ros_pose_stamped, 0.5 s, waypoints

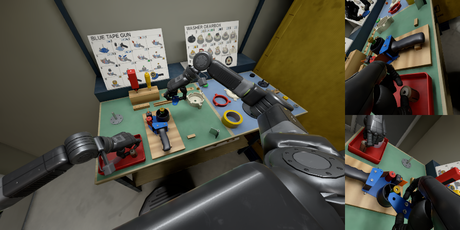R 462 -209 156, 0 1 -100, 32 95 1, 18, tips 17 23 106, 17 69 108, 6 45 64, -10 42 58, -22 41 52. L 331 62 51, 0 0 -100, -43 90 0, 11, tips 17 -29 107, 18 -65 108, 6 -44 74, -10 -40 66, -22 -39 60. Base. Head -22 51. Camera 67 -29 577, 58 -24 -78, -38 -93 0
right_pose: {position: {x: 0.4624, y: -0.2085, z: 0.1559}, orientation: {x: 0.161, y: 0.987, z: 0.003, w: 0.002}}
right_gripper: {position: 0.0183}
right_thumb: {thumb_x: 0.0172, thumb_y: 0.0234, thumb_z: 0.1062}
right_index: {index_x: 0.0173, index_y: 0.0688, index_z: 0.1080}
right_middle: {middle_x: 0.0062, middle_y: 0.0446, middle_z: 0.0644}
right_ring: {ring_x: -0.0096, ring_y: 0.0418, ring_z: 0.0580}
right_little: {little_x: -0.0217, little_y: 0.0413, little_z: 0.0521}
left_pose: {position: {x: 0.3306, y: 0.0623, z: 0.0506}, orientation: {x: -0.222, y: 0.975, z: 0.000, w: 0.000}}
left_gripper: {position: 0.0107}
left_thumb: {thumb_x: 0.0175, thumb_y: -0.0286, thumb_z: 0.1067}
left_index: {index_x: 0.0179, index_y: -0.0648, index_z: 0.1080}
left_middle: {middle_x: 0.0065, middle_y: -0.0439, middle_z: 0.0743}
left_ring: {ring_x: -0.0100, ring_y: -0.0402, ring_z: 0.0663}
left_little: {little_x: -0.0217, little_y: -0.0391, little_z: 0.0598}
base: {forward: 0.0000, left: 0.0000, turn_left: 0.000}
head: {pan: -0.388, tilt: 0.885}

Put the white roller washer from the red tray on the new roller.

right_pose: {position: {x: 0.4624, y: -0.2087, z: 0.1560}, orientation: {x: 0.161, y: 0.987, z: 0.004, w: 0.001}}
right_gripper: {position: 0.0150}
right_thumb: {thumb_x: 0.0176, thumb_y: 0.0249, thumb_z: 0.1053}
right_index: {index_x: 0.0180, index_y: 0.0642, index_z: 0.1065}
right_middle: {middle_x: 0.0062, middle_y: 0.0447, middle_z: 0.0644}
right_ring: {ring_x: -0.0098, ring_y: 0.0412, ring_z: 0.0587}
right_little: {little_x: -0.0214, little_y: 0.0413, little_z: 0.0520}
left_pose: {position: {x: 0.3308, y: 0.0624, z: 0.0424}, orientation: {x: -0.223, y: 0.975, z: 0.000, w: 0.001}}
left_gripper: {position: 0.0109}
left_thumb: {thumb_x: 0.0175, thumb_y: -0.0287, thumb_z: 0.1067}
left_index: {index_x: 0.0170, index_y: -0.0657, index_z: 0.1078}
left_middle: {middle_x: 0.0064, middle_y: -0.0439, middle_z: 0.0747}
left_ring: {ring_x: -0.0100, ring_y: -0.0401, ring_z: 0.0664}
left_little: {little_x: -0.0216, little_y: -0.0392, little_z: 0.0598}
base: {forward: -0.0001, left: -0.0002, turn_left: 0.000}
